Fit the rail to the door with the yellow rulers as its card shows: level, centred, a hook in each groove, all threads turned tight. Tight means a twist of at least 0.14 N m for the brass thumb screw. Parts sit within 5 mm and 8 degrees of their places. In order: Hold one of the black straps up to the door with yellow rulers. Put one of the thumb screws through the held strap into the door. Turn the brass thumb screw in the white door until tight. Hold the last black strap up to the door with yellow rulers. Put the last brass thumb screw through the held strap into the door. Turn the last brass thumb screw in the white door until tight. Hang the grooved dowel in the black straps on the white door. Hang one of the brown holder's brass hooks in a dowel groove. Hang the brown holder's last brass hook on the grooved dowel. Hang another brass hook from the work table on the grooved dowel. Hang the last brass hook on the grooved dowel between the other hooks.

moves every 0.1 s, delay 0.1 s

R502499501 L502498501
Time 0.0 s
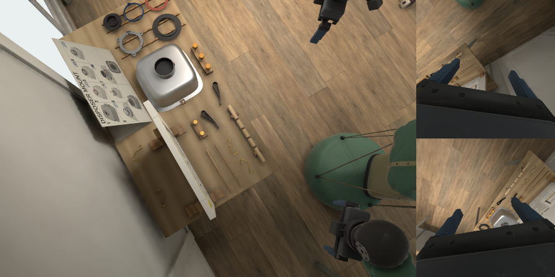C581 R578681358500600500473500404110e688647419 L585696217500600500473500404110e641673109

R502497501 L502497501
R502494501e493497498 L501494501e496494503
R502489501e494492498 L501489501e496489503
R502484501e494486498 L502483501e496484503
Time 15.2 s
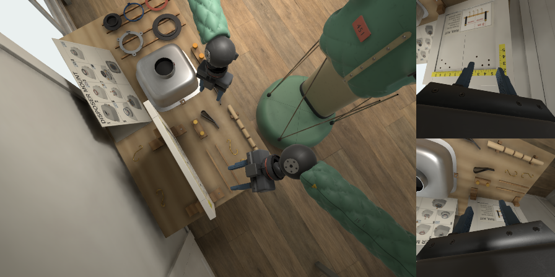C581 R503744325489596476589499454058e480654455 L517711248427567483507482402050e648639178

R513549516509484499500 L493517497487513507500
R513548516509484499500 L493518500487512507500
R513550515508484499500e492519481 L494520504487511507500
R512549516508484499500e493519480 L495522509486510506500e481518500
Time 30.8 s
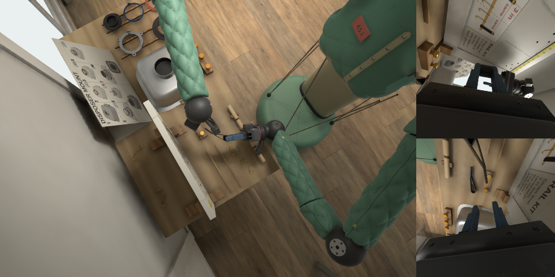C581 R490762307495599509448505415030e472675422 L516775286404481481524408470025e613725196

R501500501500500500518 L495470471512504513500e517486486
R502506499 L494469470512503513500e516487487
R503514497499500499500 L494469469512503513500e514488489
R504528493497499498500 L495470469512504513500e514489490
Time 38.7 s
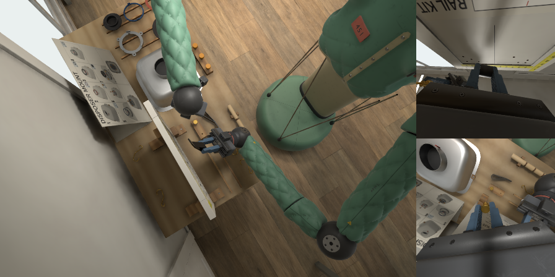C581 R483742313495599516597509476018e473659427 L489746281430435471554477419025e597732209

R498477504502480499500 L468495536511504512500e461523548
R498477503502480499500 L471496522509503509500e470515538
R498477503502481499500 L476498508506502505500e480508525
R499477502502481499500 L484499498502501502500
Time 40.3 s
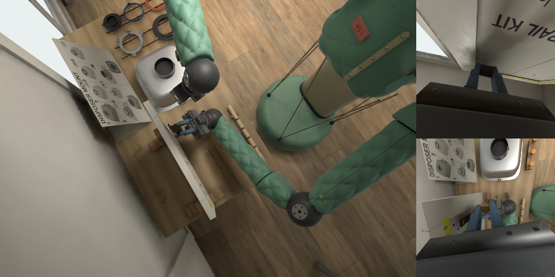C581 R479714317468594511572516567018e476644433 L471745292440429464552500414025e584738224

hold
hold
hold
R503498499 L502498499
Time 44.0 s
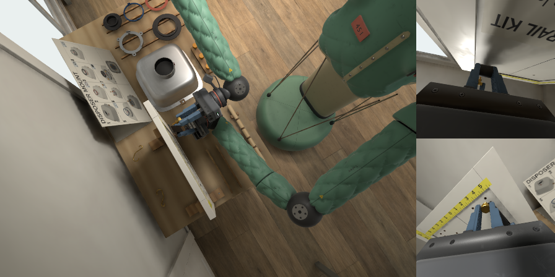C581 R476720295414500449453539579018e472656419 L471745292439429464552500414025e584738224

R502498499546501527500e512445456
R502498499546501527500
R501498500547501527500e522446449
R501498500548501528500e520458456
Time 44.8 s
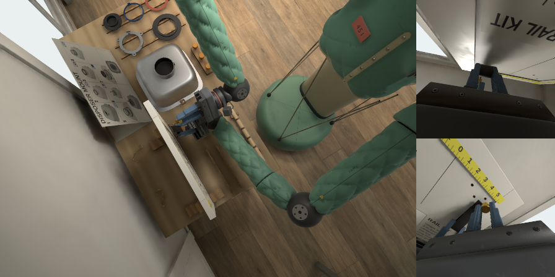C581 R476719295414500449485404525018e483621391 L471745292439429464551500414025e584738225

R502499500510500506500
hold
hold
hold
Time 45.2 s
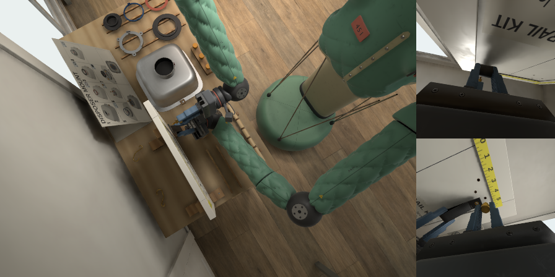C581 R476719295414500449495401509018e483621391 L471745292439429464552500414025e584738224

hold
hold
hold
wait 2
L501496499
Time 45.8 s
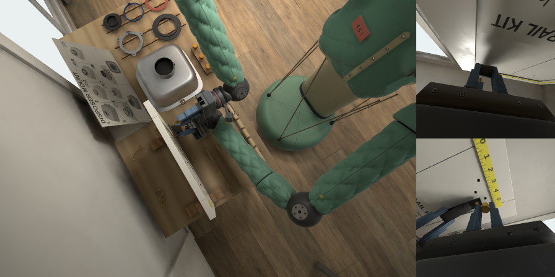C581 R476719295414500449495401509018e483621391 L471745292439429464552500414025e584738224

L500494499
R501498499e496509503 L499491499
R499498499e494513507 L498488498
R497499498e492515510 L496487497
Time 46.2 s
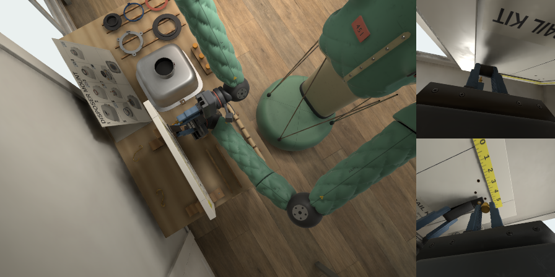C581 R476719295414500449495401509018e483622392 L470742291439429464551500414025e584737224

R496499496e492516510 L496488497
R495498495e493516510 L497492498
R495499496e493515510 L498495498
R497498497e494515509
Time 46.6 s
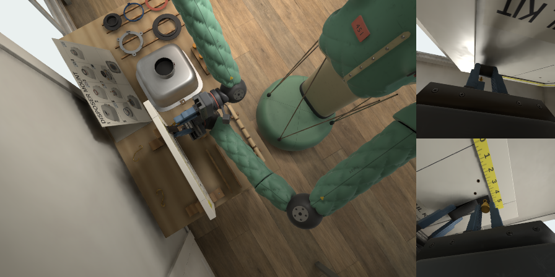C581 R473719293414500449495401509018e480627397 L468739290439429464552500414025e583735223

R499498498e494514508
Re496511505
hold
hold
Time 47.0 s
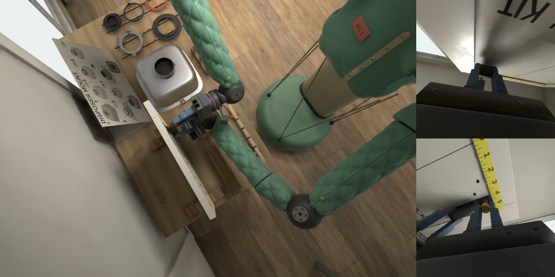C581 R472720293414500449495401509018e478631401 L468739290439429464552500414025e583735223

hold
hold
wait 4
R501499499e497509501
R500499498e495514506
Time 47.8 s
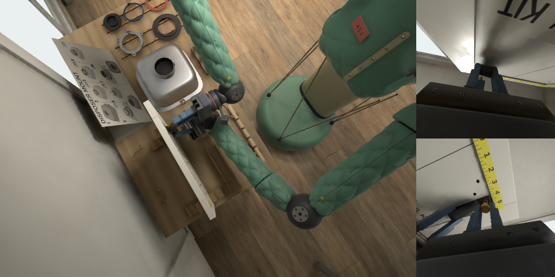C581 R472719293414500449495401509018e478631401 L468739290439429464552500414025e583735223

R499499498e494516508
R498498498e494516510
R498498497e495516508
R498498497e496516506
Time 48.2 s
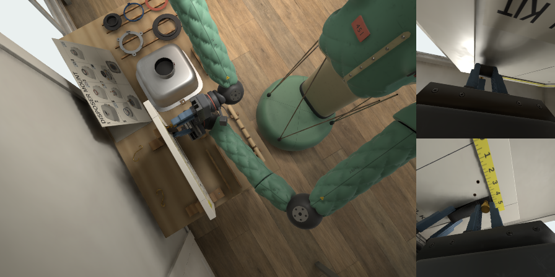C581 R471720292414500449494401509018e476637405 L468739290439429464552500414025e583735223

R498497497e496515507
R498498497e496516506
R499499498e496516506
Re496515507
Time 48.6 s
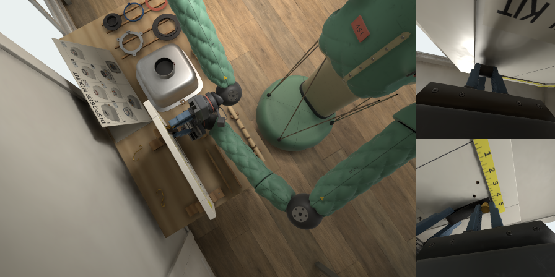C581 R469720291414500449494401509018e475641408 L468739290439429464552500414025e583735223

R501498499
hold
hold
R501498499481499489500
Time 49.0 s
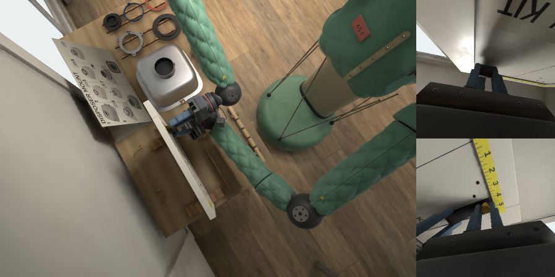C581 R469720291414500449494401509018e474644410 L468739290439429464552500414025e583735223

R501498499462499478500
R500498500454500473500
R500498499453500472500e497555525
R501498499452500471500
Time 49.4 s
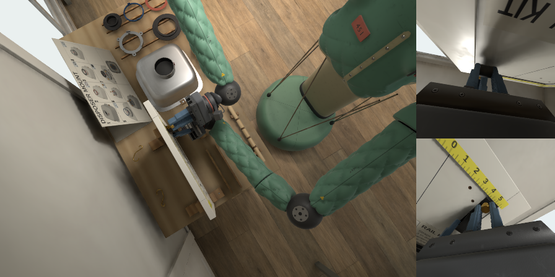C581 R469720291414500448467424556018e472665423 L468739290440429464552500414025e583735223

R501498498453500471500e502550519
R501498499453500472500
R501498499452500472500e505547515
R501498499453500472500
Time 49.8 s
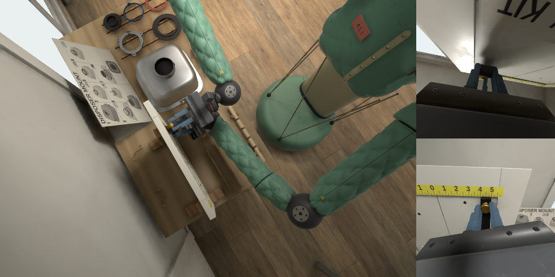C581 R469720291414500448449484585018e473680430 L468739290439429464552500414025e583735223

R501498498453500472500e508546511
R501498499453500472500
R501498499453500472500e510541508
R500498499453500472500
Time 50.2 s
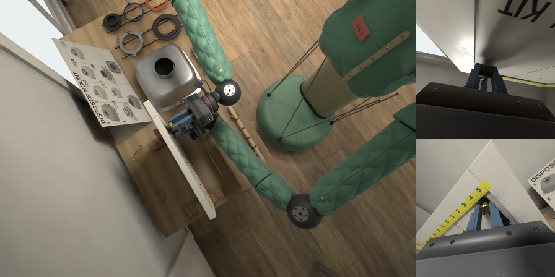C581 R469720291414500449459560569018e476699436 L468739290439429464552500414025e583735223

R501498498453500472500e512541506
R501498498453500472500
R501498498453500472500e515540503
R501498498453500472500
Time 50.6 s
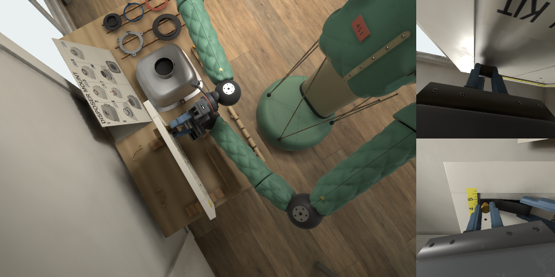C581 R469720291414500449493599511018e481716439 L468739290439429464551500414025e583735223

R500498498452499471500e518540501
R500498498453499472500
R500498498454500472500e521542498
R500498498453500472500e523542495
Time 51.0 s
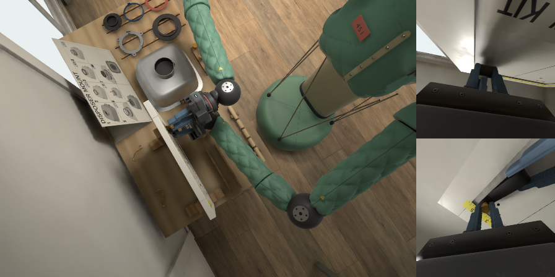C581 R469720291414500448536572440018e491738440 L468739290439429464552500414025e583735223

R501498498453500472500
R500498498453500472500e529546491
R500498498453500472500e531545489
R500498498453500472500
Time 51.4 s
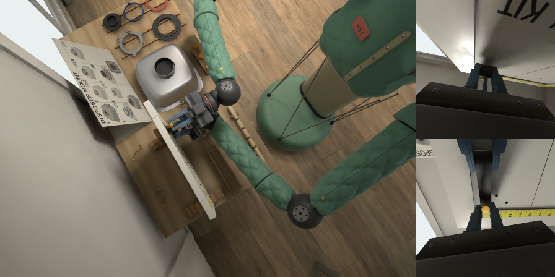C581 R469720291414500448551510415018e500752439 L468739290439429464552500414025e583735223

R500498498454500473500e539547482
R500498498453500472500e543547478
R500498498454500472500e546546473
R500498498453500472500e552547468
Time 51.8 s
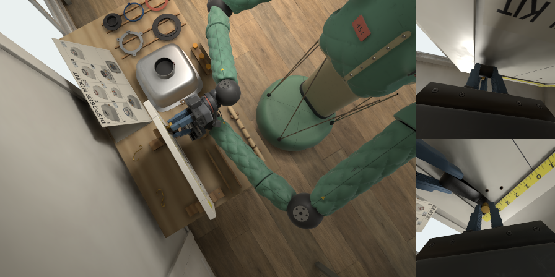C581 R469720291414500449536428441018e522777430 L468739290440429464552500414025e583735223

R500498498453500472500e556544463
R500498498452500472500e561542457
R500498498454500472500e562536452
R500498498453500472500e565531445
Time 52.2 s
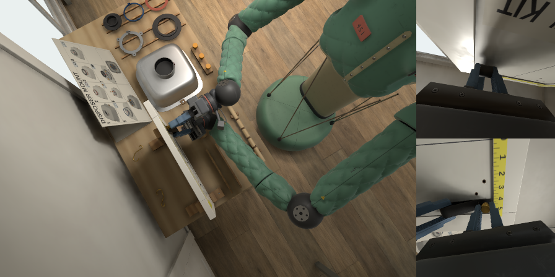C581 R469720291414499449504400494018e541791419 L468739290440429464552500414025e583735223

R500498499456500474500
R500498499471500483500e540513461
R500498499489500493500
hold
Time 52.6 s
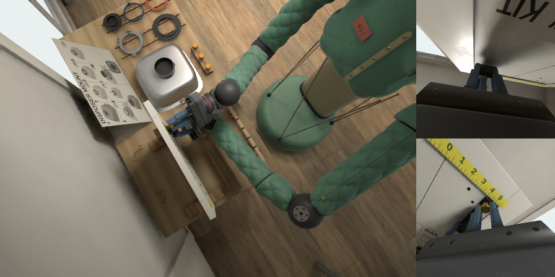C581 R469720291414500449471418549018e566802401 L468739290439429464551500414025e583735224

hold
R500498499501500500510
R500498499501500500508
hold
